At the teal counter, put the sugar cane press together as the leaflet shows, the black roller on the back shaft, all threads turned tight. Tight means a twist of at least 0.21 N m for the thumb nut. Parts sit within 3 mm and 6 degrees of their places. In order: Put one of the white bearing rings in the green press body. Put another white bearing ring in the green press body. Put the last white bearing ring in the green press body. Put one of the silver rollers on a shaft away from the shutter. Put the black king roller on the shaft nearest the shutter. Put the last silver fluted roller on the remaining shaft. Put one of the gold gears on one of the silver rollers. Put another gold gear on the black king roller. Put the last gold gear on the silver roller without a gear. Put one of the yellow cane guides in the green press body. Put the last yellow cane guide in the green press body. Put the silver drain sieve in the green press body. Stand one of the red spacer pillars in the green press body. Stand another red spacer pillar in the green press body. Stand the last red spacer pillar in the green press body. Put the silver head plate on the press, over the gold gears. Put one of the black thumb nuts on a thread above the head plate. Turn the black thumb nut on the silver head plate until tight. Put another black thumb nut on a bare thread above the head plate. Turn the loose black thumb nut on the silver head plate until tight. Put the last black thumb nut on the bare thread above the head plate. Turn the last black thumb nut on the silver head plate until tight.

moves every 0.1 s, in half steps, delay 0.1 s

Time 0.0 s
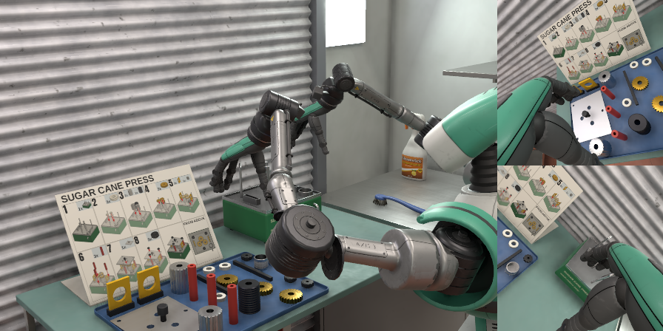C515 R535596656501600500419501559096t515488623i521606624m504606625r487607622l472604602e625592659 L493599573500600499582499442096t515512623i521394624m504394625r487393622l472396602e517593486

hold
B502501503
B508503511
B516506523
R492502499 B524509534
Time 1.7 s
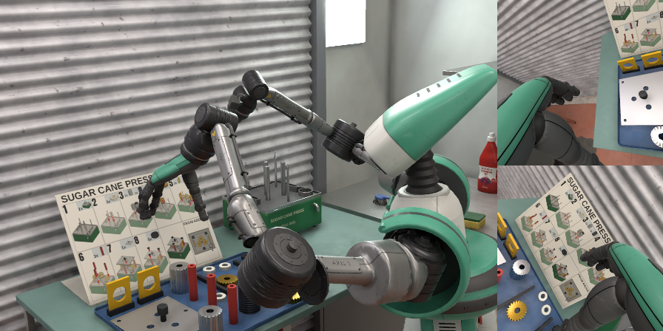C515 R477596630501600500406501534096t515488623i521606624m504606625r487607622l472604602e561592658 L459598539500600500595499468096t515512623i521394624m504394625r487393622l472396602e506593462

hold
hold
hold
Ri501500500r500487501l500497502
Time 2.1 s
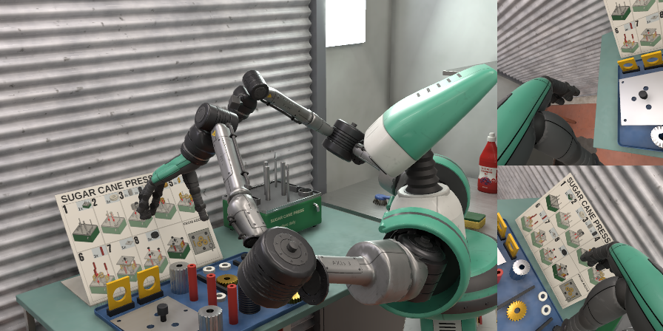C515 R476596630501600500406501534096t515488623i521606624m504606625r487607622l472604602e561592658 L458599539501600499595499467096t515512623i521394624m504394625r487393622l472396602e506594462

Ri502500500m501500500r500460494l502476507
Rm502500500r502439468l506444494
Ri502500500m502500500r503448451l507439465
Rr502475452l504461454
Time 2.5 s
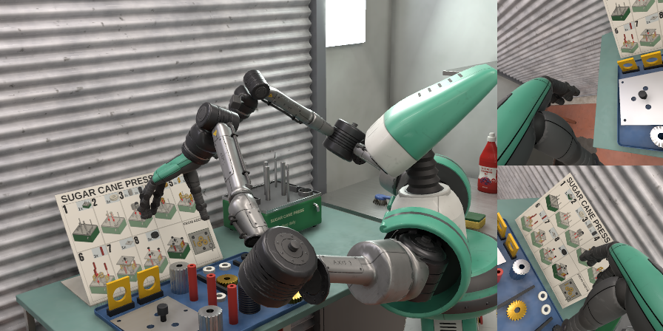C515 R476596630501600500406501534096t515488623i523605624m506606625r489545593l477549597e562592659 L459599539501600500595499467096t515512623i521394624m504394625r487393622l472396602e506593462

Rr501495473l502490464
Rl500500488
Rt500501500i500499500m500499500l501501494
R501496494500502500500t500503501i500497501m500498500r500500499
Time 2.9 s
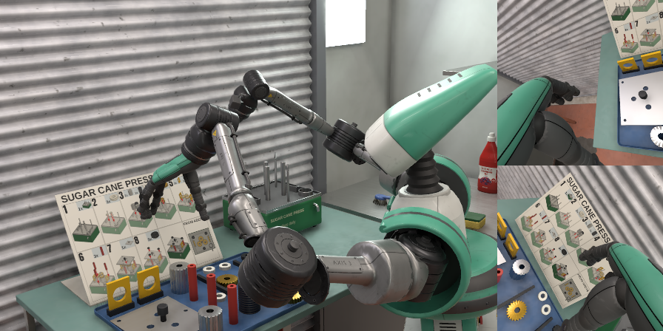C515 R476596630501600500406501534096t515488623i524605624m506606625r490540567l478538562e562592658 L459599539501600499595499467096t515512623i521394624m504394625r487393622l472396602e506593462

R500494486500506500500t500501500i500497501m500499500
R496514468500514500500t500505501i500494501m500495500
R494548452500520500500t500507501i500494500m500494500
R491576441500524500500t500513501i500490500m500489500
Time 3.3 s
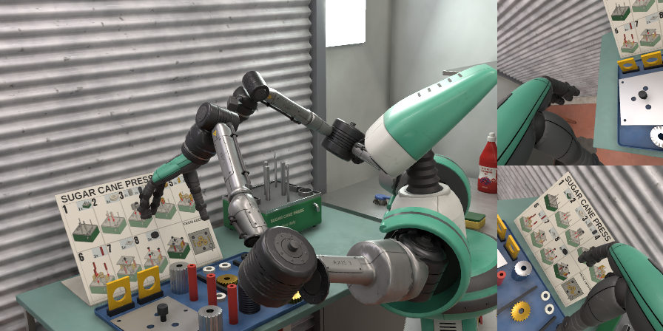C515 R476599624500600500409500542093t515492624i524598626m506601625r490540566l479539559e559592657 L459599539501600499595499467096t515512623i521394624m504394625r487393622l472396602e506593462

R491584437500526500500t500511501i500496500m500489500
R490586435500528500500t500507499i500492500m500488500
R490584435500528500500t500505499m500489500
R491588439500526500500t500508499i500490500m500488500
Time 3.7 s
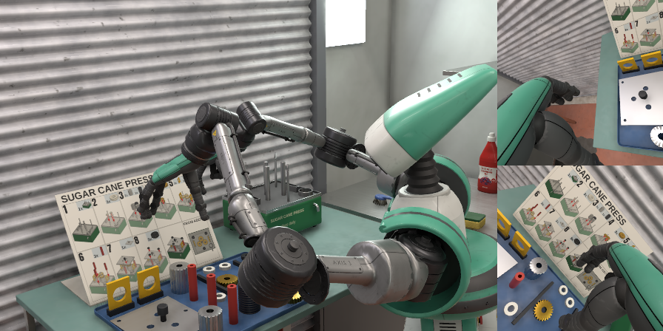C515 R474617611500600500419500558069t515504625i524589626m506587625r490540566l479539559e553597652 L459599539501600499595499467096t515512623i521394624m504394625r487393622l472396602e506593462

R493592448500526500500t500510500i500489500m500495500
R495600462500518500500t500509500i500495500m500495500e479528483
R497602474t500504500i500495500m500497500
R500596486500502500500t500503500i500497500
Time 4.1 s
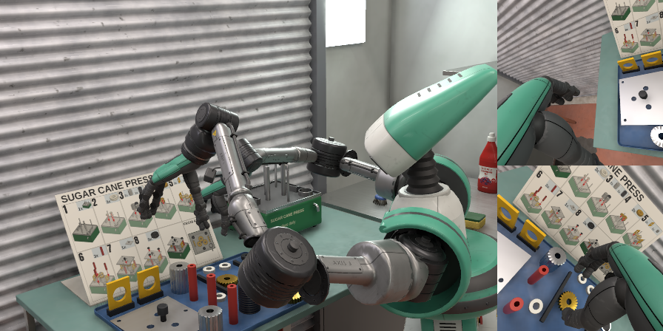C515 R472636603500600500427500568051t515514625i524581626m506580625r490540566l479539559e548603648 L459599539501600500595499467096t515512623i521394624m504394625r487393622l472396602e506593462

R501588494t500504499i500496499m500497499
R502558500t500499500i500499500m500499500
R502526500t499500500
Rt500499500
